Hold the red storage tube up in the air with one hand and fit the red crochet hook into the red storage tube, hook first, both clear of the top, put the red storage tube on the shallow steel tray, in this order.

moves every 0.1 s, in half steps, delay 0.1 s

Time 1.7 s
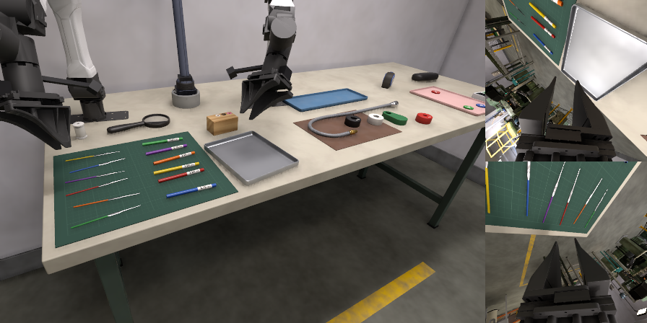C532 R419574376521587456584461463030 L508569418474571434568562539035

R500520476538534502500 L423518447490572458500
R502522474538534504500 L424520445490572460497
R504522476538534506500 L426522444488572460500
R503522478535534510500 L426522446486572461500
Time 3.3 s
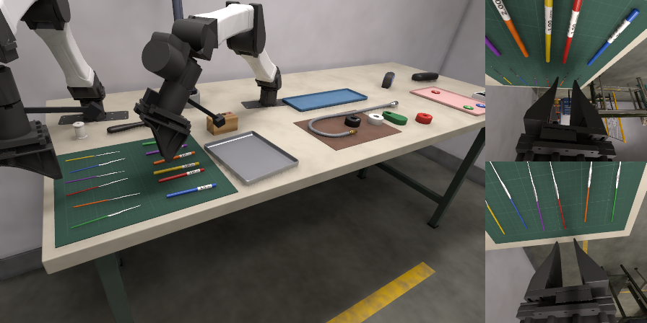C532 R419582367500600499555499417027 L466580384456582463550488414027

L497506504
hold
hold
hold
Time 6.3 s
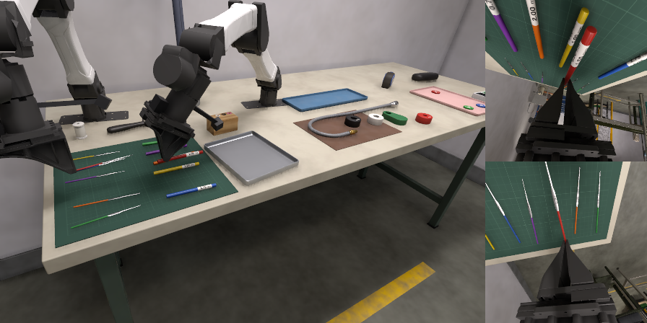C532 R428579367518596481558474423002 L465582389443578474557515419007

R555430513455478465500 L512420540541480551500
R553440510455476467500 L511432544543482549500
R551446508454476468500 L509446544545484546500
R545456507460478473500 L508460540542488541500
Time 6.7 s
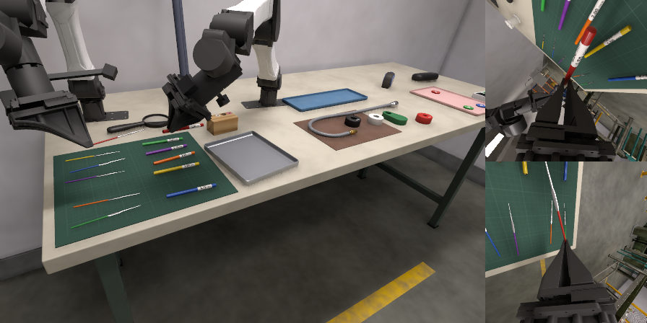C532 R439566369544579458557439445002 L467568397422560485554556437007

R537468508465480478500 L509468536535490534500
R525478508476486486500 L508476528525494524500
R515486506485492492500 L506482515514498516500
R510490504 L503488507507498509500
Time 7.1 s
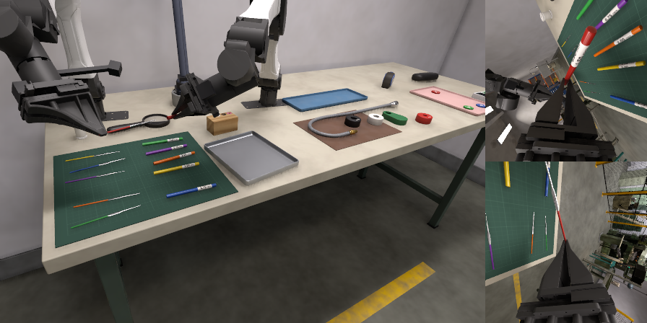C532 R445560370559563449553423465002 L469563403411545493544578456007

R505494505496496497500
hold
R504496503498498500500 L502492500
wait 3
R508502515
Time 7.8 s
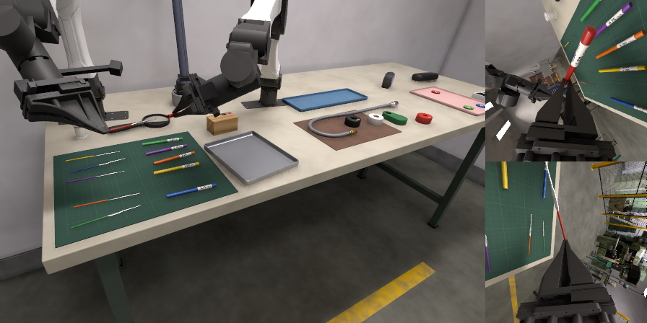C532 R446560371560561449553421468002 L469563404410544493542580458007

R514508527498500500500
R516508527
R513502518
hold
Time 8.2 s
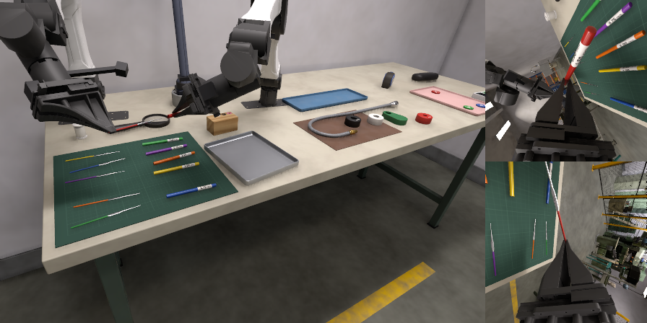C532 R448561374560561449553421468002 L469563404410544493542580458007

hold
hold
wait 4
R504498503
R505498505500502498500
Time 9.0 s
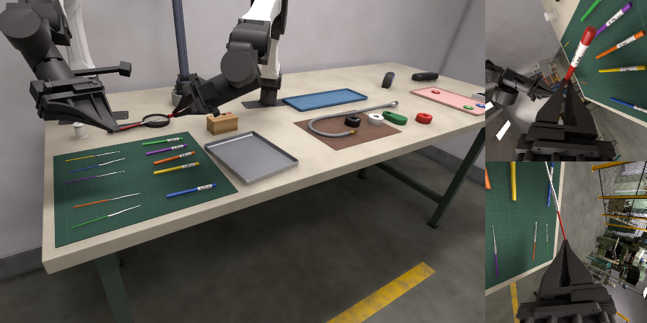C532 R448562376561561449553421468002 L469563404410544493542580458007

R507498509
R507498509
R508500511
R510500512
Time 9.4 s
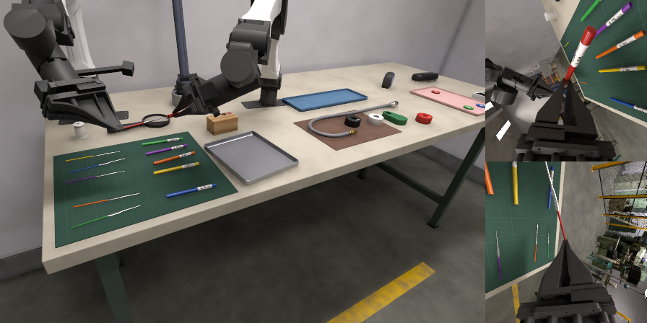C532 R450562377561561449552421467002 L469563404410544493542580458007

R509500509
R507498505
hold
R504496503
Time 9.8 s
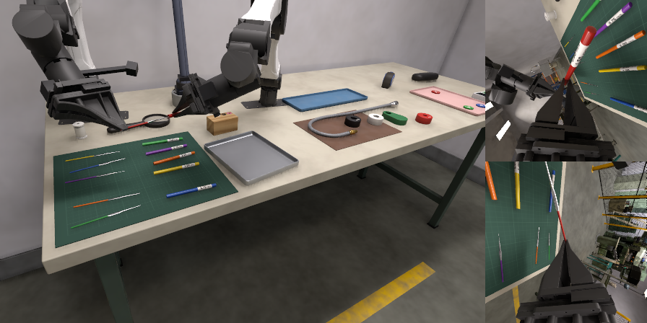C532 R451562379561561449552421467002 L469563404410544493542580458007

hold
hold
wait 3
R505498505
R510500512
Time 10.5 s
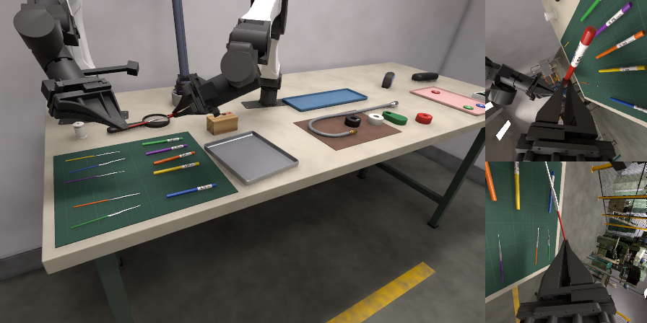C532 R451562379561561449552421467002 L469563404410544493542580458007

R515500521
R520500527
R523500534
R525500536
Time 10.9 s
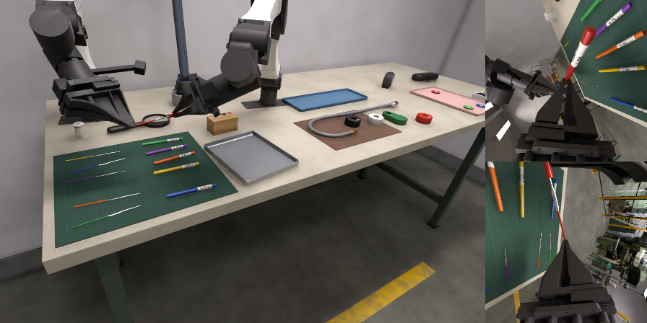C532 R455562384561561449552421467002 L469563404410544493542580458007

R526500539
R526502539
R527504537
R527504537
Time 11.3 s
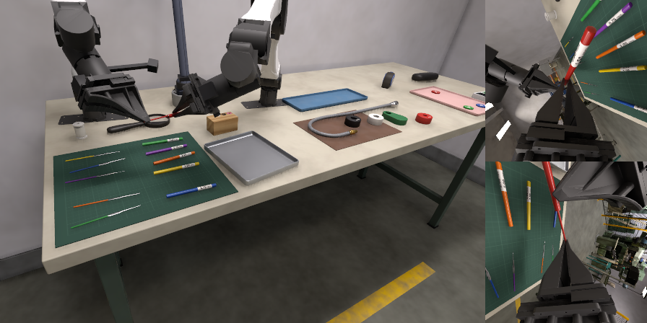C532 R460563391560561449552421467002 L469563404410544493542580458007

R525504534
R524506530
R518506525
R513504520
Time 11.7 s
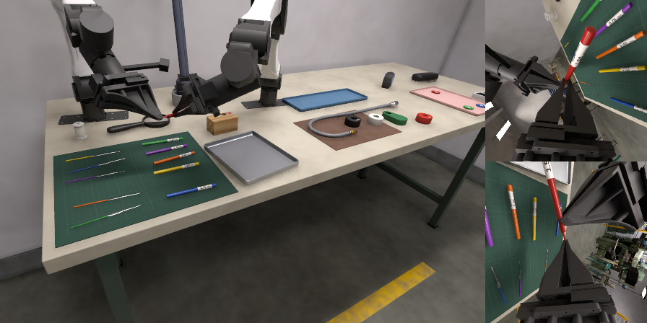C532 R465564397561561449552421467002 L469563404410544493542580458007

R508502515
R504502513
R503502509
hold
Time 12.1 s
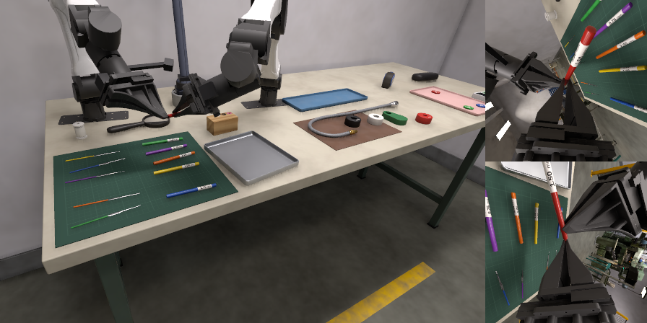C532 R466564399560561448552421467002 L469563404410544493542580458007

hold
R501502504500498500518
hold
R501502506
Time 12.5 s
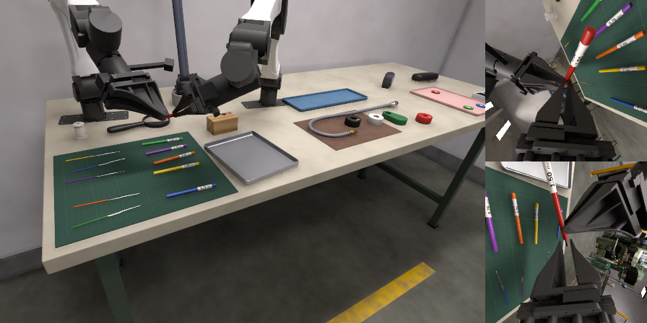C532 R466564399560561448552421467019 L469563404410544493542580458007

hold
R499500504
R492494499
R481486495500500500504
R455472489
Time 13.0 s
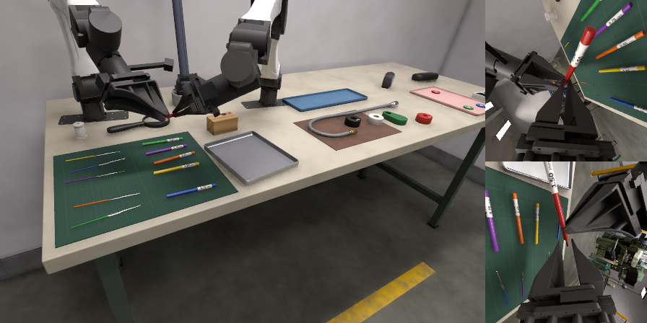C532 R465564399560561449552421467020 L469563404410544493542580458007

R433456487498500498510 L504492501498500500500
R416444493 L512494500493498495500
R411440500498500500503 L526496502488494486500
R423450502498500500500 L544504505480490475500
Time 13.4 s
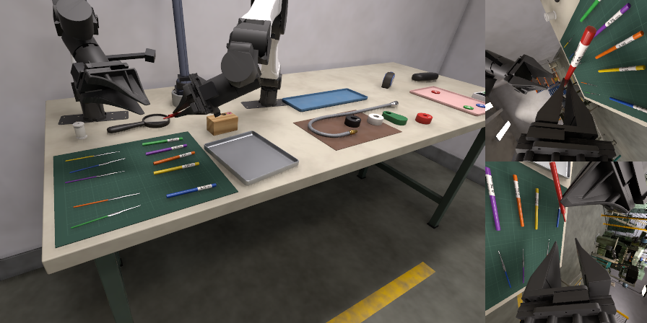C532 R453557397560561448551421467032 L470563404411545492543579457007

R445466501 L560514505475486464500
R469482501 L572522505471484455500
L578526504467486452500
R498492502 L582534505468486448500
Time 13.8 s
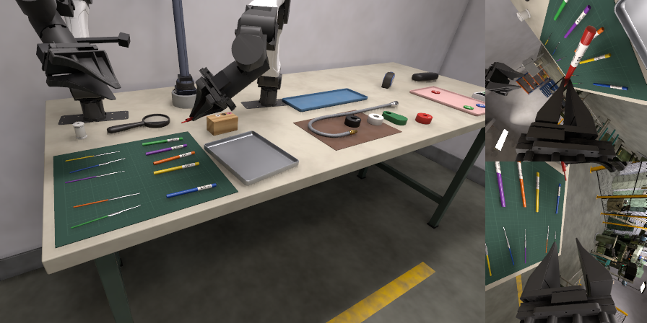C532 R441551397560561448552421467035 L480566405425562477564560451007

L582542507470486447500
L586552508472486445500
L582558509474488447500
L568562507479492454500
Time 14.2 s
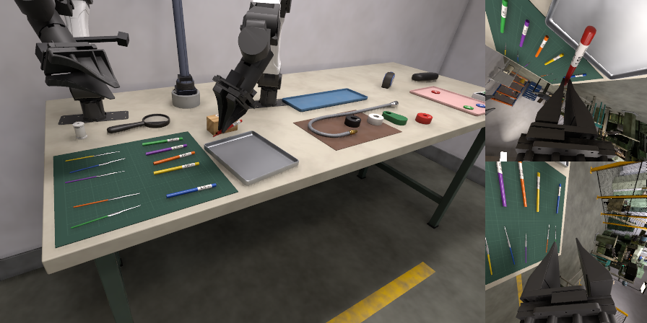C532 R441551397560561448552421467035 L497575406454578457584521450007

L556562507484494463500
L536554504490496476500
L520548501494498487500
L507536497
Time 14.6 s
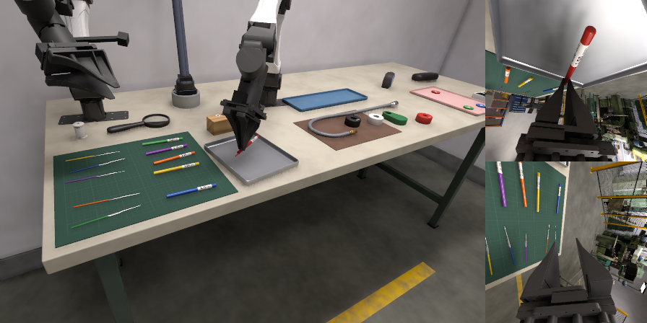C532 R441551397560561448552421467035 L508588408478582447588494453007

L501532496
L498526500
L498520502
hold
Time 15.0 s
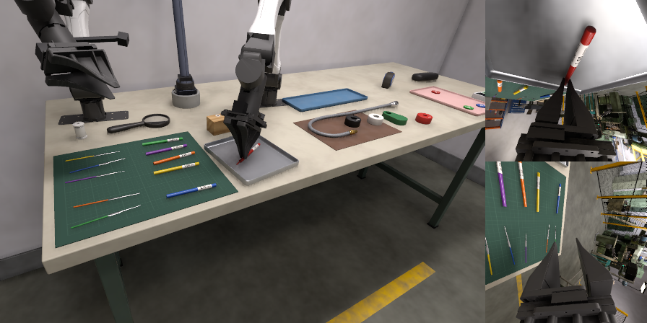C532 R441551397560561448552421467035 L509594407480581446588491454007

hold
L502510502502500498510
hold
hold
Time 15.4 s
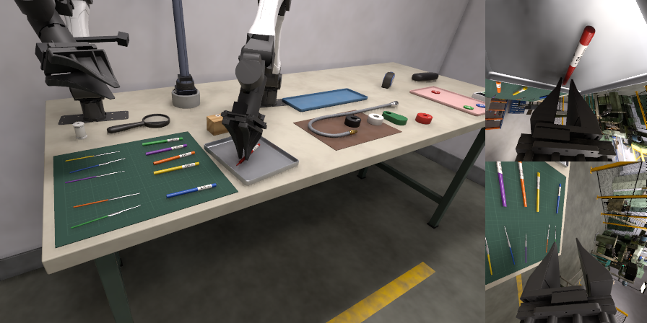C532 R441551397560561448552421467035 L509594407480581445588491454017

L499512504
L499508504
L499498506
L502486511502500500504
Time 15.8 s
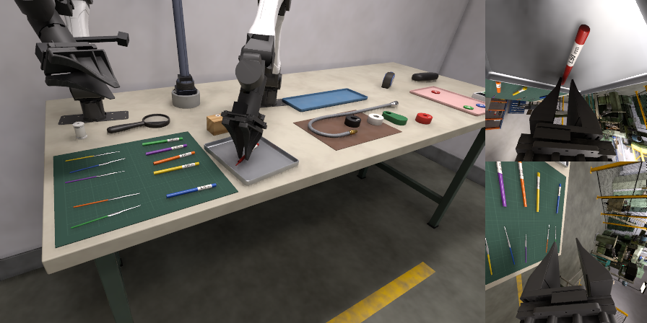C532 R441551397560561448552421467035 L509593407480581445588491454017

L506468515
L512448524498502502505
L524438538
L538434557498500500507
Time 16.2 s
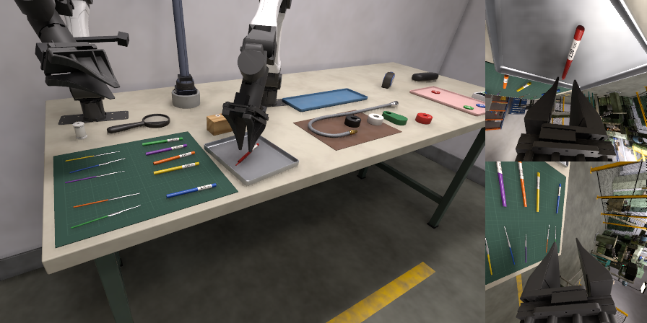C532 R441550397560561448552421467035 L511587411479582446588491453026

L549438577500500500500
L555446588500500500505
L557454590502500500500
L545466576
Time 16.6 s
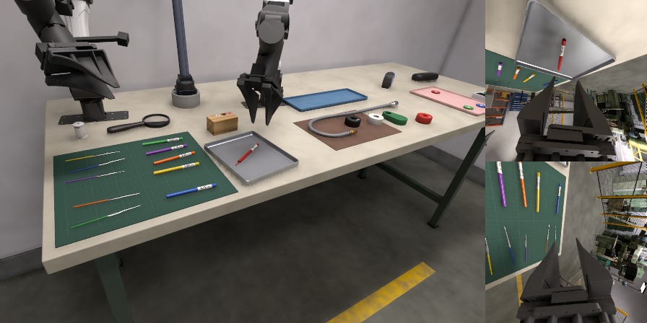C532 R441550397560561448552421467035 L521575425480581445588491454038

L532478554
L519488535
L509494518
L503498509500500500503
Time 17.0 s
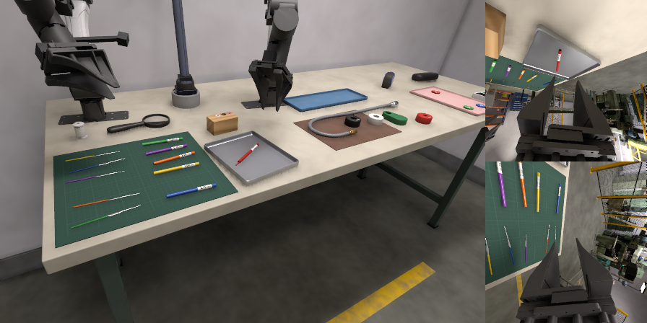C532 R441550397560561448552421467035 L527570434480581445588491454038

hold
hold
hold
hold
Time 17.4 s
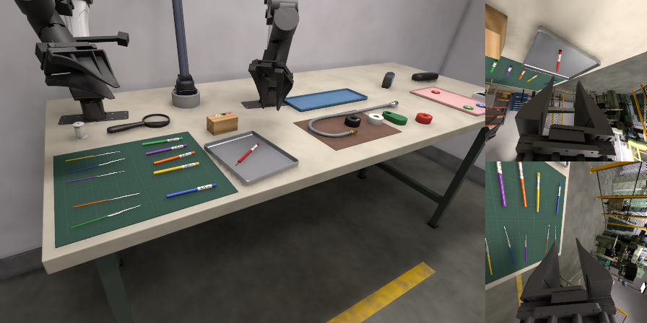C532 R441550397560561448552421467035 L527570435480581445588491454041

hold
hold
hold
hold
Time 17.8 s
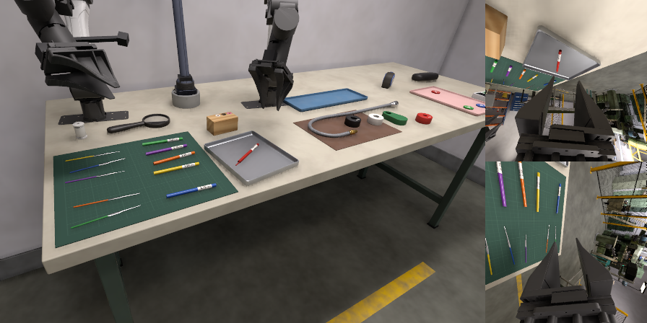C532 R441550397560561448552421467035 L527570435480581445588491454041

hold
hold
hold
hold
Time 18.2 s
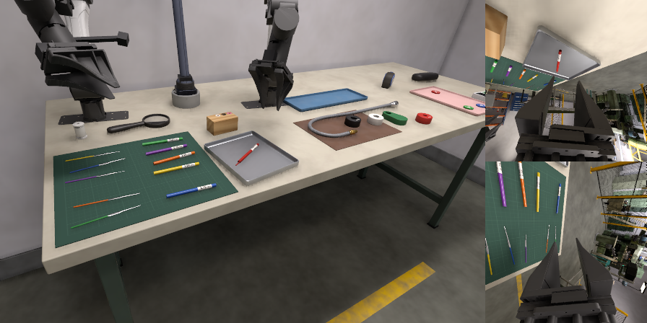C532 R441550397560561448552421467035 L527570435480581445588491454041

done
